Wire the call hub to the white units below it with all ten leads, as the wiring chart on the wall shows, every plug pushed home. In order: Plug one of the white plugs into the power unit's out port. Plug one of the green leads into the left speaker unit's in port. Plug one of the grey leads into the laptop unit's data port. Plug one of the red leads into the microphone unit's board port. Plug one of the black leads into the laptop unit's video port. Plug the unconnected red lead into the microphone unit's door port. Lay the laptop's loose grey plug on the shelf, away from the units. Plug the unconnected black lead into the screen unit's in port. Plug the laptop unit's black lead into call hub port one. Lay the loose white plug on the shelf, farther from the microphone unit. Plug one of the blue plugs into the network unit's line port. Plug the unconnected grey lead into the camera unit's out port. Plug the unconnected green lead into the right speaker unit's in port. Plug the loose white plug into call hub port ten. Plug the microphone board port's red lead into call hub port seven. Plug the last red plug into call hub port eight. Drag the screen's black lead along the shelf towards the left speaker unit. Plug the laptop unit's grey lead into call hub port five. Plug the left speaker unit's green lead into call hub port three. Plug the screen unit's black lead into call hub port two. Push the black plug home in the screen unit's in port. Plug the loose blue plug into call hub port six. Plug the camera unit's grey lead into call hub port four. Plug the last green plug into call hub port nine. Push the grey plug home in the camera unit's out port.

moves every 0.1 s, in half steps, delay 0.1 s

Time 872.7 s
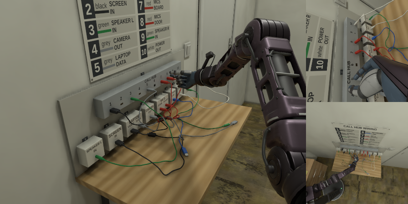C524 R517570476405485526511563577007t513525605i513553605m505537563r492534555l482533550e566525391

R562582482549456393500e500506504
R568572485540458403500e498506505
R567560488533460416500e497504504
R564548490526464428500e497504504
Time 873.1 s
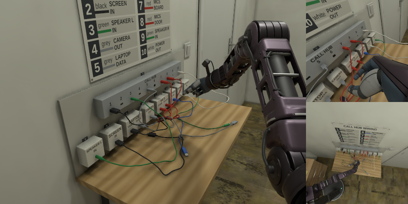C524 R532591472419559502514516598007t513525605i513553605m505537563r492534555l482533550e566526391

R556536491519470442500e497504504
R543524493514478456500e496504502
R529514495509486472500e496504502
R514506496504492485500e496504502
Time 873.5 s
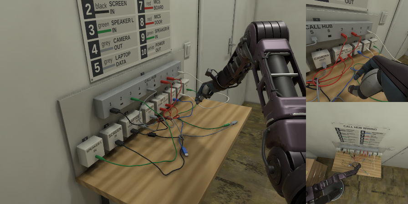C524 R543598470447585498498501600007t513525605i513553605m505537563r492534555l482533550e566526391

hold
hold
hold
R490514498498500501500
R484532499496500500500
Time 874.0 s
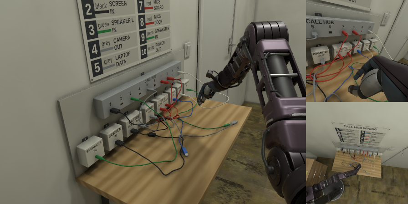C524 R544599470450587498496500600007t513525605i513553605m505537563r492534555l482533550e566526391

R475552499493500499500
R469562499491500500500
R465570497491502500500
R465572497491502500500
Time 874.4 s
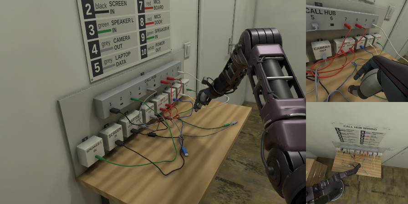C524 R540608470450587494496505600007t513525605i513553605m505537563r492534555l482533550e564532395

R465572497491500500500
R466570498491500500500
R471558499493500499500
R479542497496500500500
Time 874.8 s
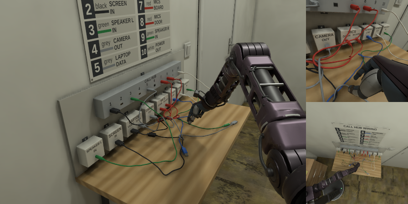C524 R534621470450586489496511599007t513525605i513553605m505537563r492534555l482533550e561541401

R489522496
hold
R498500496
hold
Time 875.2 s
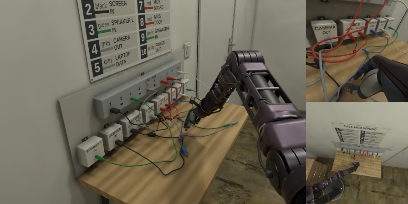C524 R531629470450586486496514599007t513525605i513553605m505537563r492534555l482533550e560546402

hold
R499498498
R496498497
R485504496500502500500
R471512494
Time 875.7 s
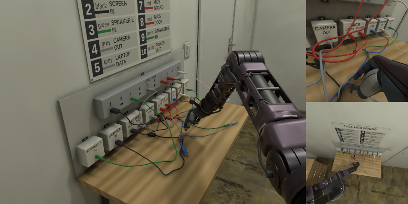C524 R530629470450586486496514599007t513525605i513553605m505537563r492534555l482533550e560546402

R462516494502504499500
R459518493502504499500
R462522494
R467526496500502500500
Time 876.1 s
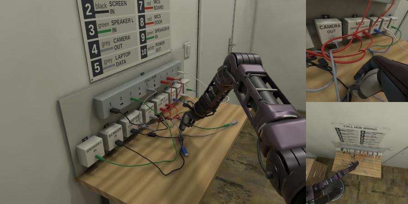C524 R523632469450586488498513599007t513525605i513553605m505537563r492534555l482533550e558547403

R477524498
R486520498
R492520497
R495516498
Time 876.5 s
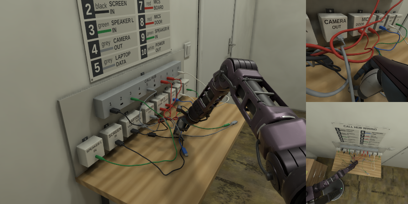C524 R518637469450586488499513599007t513525605i513553605m505537563r492534555l482533550e557552404

hold
hold
R500502496
hold
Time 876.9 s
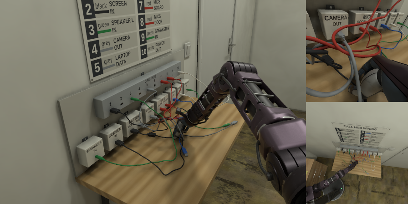C524 R518639470450586488499513599007t513525605i513553605m505537563r492534555l482533550e557554405

hold
Rt500506500i501495500
hold
Rt500506500i501495500
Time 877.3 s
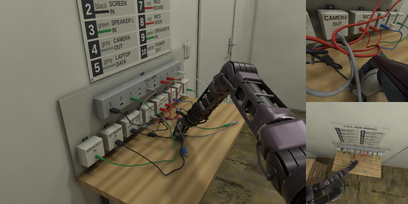C524 R518639470450586488499513599006t513527605i513552606m505537563r492534555l482533550e557554405

Rt500505500i500495500
Rt500505500i500495500
Rt500506500i500494500
Rt500507499i501494498
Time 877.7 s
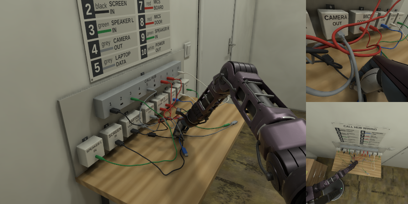C524 R518639470450586488499513599000t512532605i514547606m505537563r492534555l482533550e557554405

Rt500508499i501493498
Rt502512496i502490496m500500499l500500499
Rt502520492i503483492m500500497r500500498l500500498
Rt504529488i505475487l501500498
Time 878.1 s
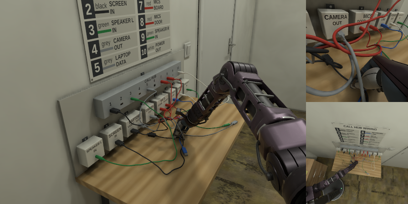C524 R518640469450586488499513599000t512535606i514542605m505537562r492534555l482533550e557554405

Rt502522492i503483492m500500497r500500498l501500498
Rt502520493i503484493m500500497r500500498l501500498
R501498497r500500498
Rm500500497r500500498l500500498
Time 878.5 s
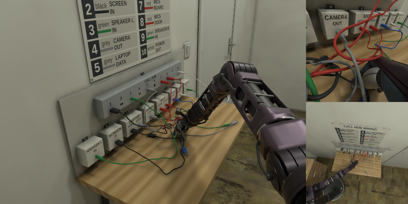C524 R517639469450586488499513599000t510535605i514541605m505537558r492534552l483533547e557554405

Ri503485493r500500498
Rm500500497r500500498l500500498
Rr500500498
Rm500500498r500501498l500501498
Rm500500498
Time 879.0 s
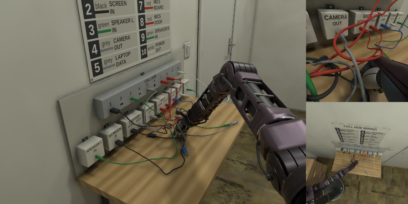C524 R518639470450586488499513599000t509535605i514541605m505537555r492534549l482533544e557554405

R505492496503500501500r500501499
R512478492504502500500r500501499l500501499
R522468490504502500500t505521492i503484492m500500499
R534466484506500499500t506524491i504481491r500501499
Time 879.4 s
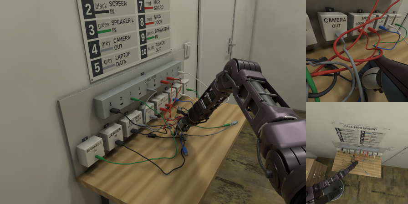C524 R519637469450586490500511599000t509536605i514540605m505538554r492535548l482535543e560552405

R540472481507500501500t506526489i504479488
R541480478507500501500t508528487i505477486m500500499
R529488482t508531485i505475484
R514496487t510530485i505478485
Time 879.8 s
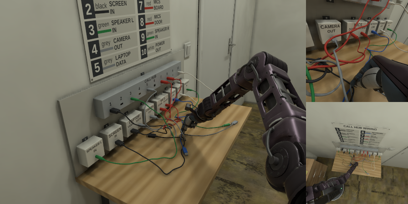C524 R527632466450586494500507600000t507543603i516533601m505539553r492536547l482535543e575549403

Rt509526486
Rt505493502i498511505m500498503r500499503l501499503
Rt505492501m500497505r500499505l501498504
R498498496t505492501i499511504m500498506r500499505l500498505
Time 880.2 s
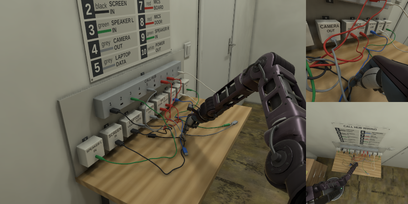C524 R528632466450586494500507600000t507542603i516534602m505538554r492535549l482534544e580550402

Rt505497500i500505502m500499505
Rt505500500i500504502m500500502l500500501
Rt505499500i501504502
Rt505495501i500508503
Rt504488502i499514504m500500502r500500502l500500501
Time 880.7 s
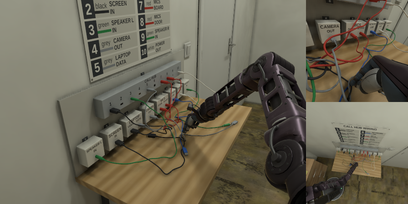C524 R528631466450586494500507600000t507541601i516536603m505537560r492534553l482533548e579550402

Rt503484502i498518503m500500503
Rt503485502i499516503l500500501
Rt502492501i499508500r500500501l500500501
Rt501498501
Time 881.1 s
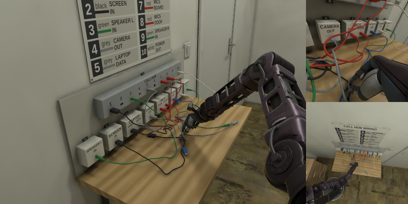C524 R528631466450586494500507600004t510527603i515551607m505537562r492534555l482533549e579550402

Rl500500501
Ri499500499
Rt501501500
R498500496502502499500
R494504501504508500500i499500500
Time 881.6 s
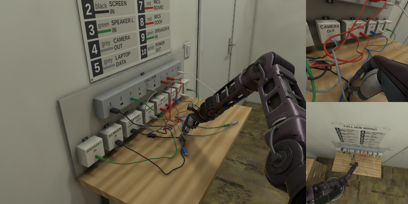C524 R528631466450586494500507600008t512525604i514553606m505537562r492534555l482533550e579550402

R486510504507514501500
R480512509507518501500
R477518511507520501500
R476522509507518501500
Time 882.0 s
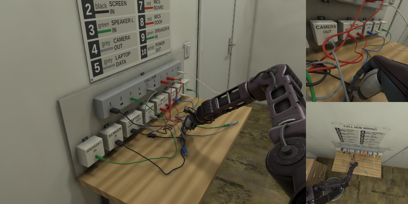C524 R525633468449586503510503599007t512525604i513553606m505537563r492534555l482533550e586559402

R480522505507512501500
R486522502
R489520501
R491516500
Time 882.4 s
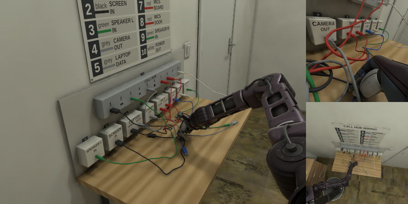C524 R522638469449586509517500599007t512525604i513553606m505537563r492534555l482533550e584565404

R495510498
hold
Ri500497499
Rt501507498i501490497m500500498r500500499l501500499
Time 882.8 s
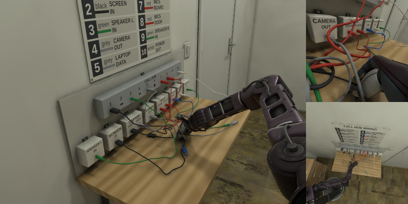C524 R521640469449585509517499599007t513526604i513553606m505537563r492534555l482533550e583567405

Rt502514496i503483494m500500497r500500497l501500498
Rt502523491i504478490
Rt503525487i505477486m500500497r500500498l500500498
Rt502517492i503484491r500500498l500500498
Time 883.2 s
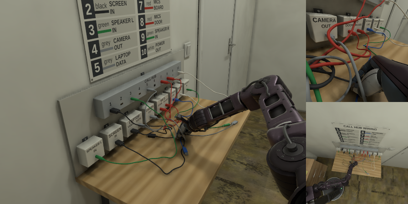C524 R521640470449586509517500599000t514533602i515543603m505537560r492534553l482533548e583567405

Rt500509497i501491497m500500497r499500498
Rr499500498l501501498
Rt501510497i502490496m500500497r500500498
Rt501511496i502490495r500501498l500500498
Ri502489495m500500498r500501498l500500498
Rm500500498r500501498
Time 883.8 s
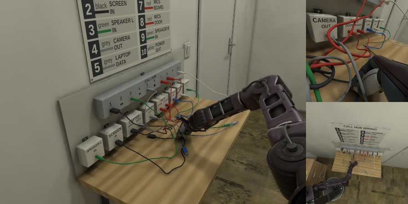C524 R521640469449586509517500599000t514534603i515543604m505537555r492535549l482534544e583567405

Rm500501498l500501499
Rr500501499
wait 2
Rl500501500
R501494497
R505484496497500499500
R505480496
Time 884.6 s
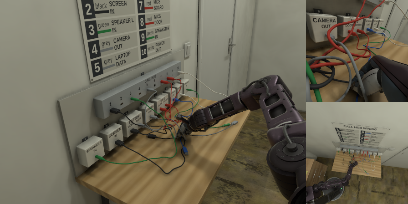C524 R521640469449586509517500599000t514533603i514542604m505538553r492536547l482535543e583567405

hold
R499496498
hold
hold
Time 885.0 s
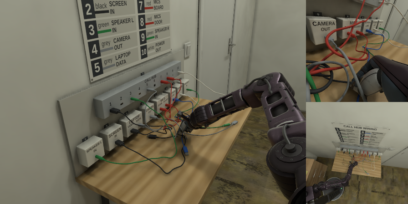C524 R522637469449586508517501599000t514533603i514542604m505538553r492536547l482535543e584565404

R512492492
R527486487
R537484485502500499500
R538486482
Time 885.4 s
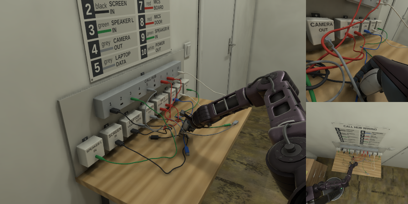C524 R525636468449586508517501599000t514533603i514542604m505538553r492536547l482535543e586563403

R540488481
R537490480499502498500
R538492477498502496500
R537492476500502496500
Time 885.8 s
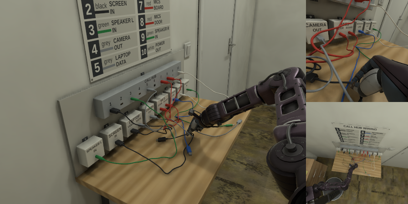C524 R533634465450586509518500598000t514533603i514542604m505538553r492536547l482535543e593560400

R538492477500502496500
R538494477498504496500
R537494476497504495500
R535494477
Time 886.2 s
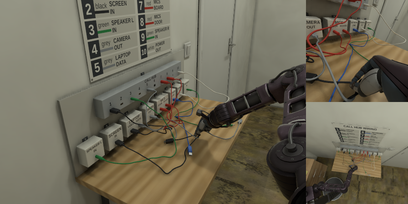C524 R540633461453587510520500598000t514533603i514542604m505538553r492536547l482535543e599557396

R534494477500502496500
R533496480500502496500
R520498486
R507498492
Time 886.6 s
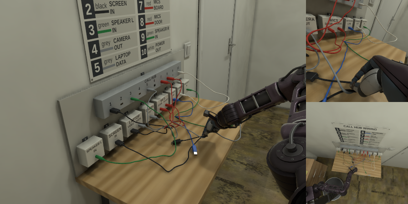C524 R548632456456589510522500598000t514533603i514542604m505538553r492536547l482535543e604555392

hold
R499498498
hold
hold
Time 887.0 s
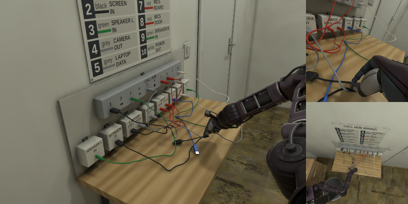C524 R549632456456589510522500598000t514533603i514542604m505538553r492536547l482535543e605554392

hold
R495482498500496500500
R490464498500490500500
R488454497500486500500
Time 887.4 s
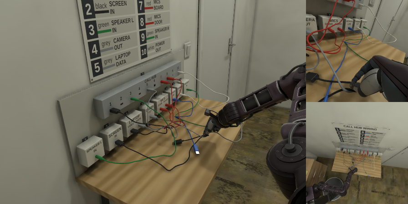C524 R548631456456589509521500598000t514533603i514542604m505538553r492536547l482535543e604553392

R488452497500484500500
R486452498498484501500
R486452498498484501500
R483454497501484502500
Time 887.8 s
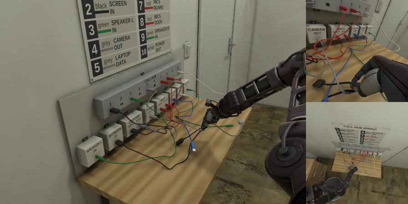C524 R546620456455589504509501600000t514533603i514542604m505538553r492536547l482535543e600543390

R483452497501482502500
R483452497500482500500
R480452496500482500500
R480456496500482500500
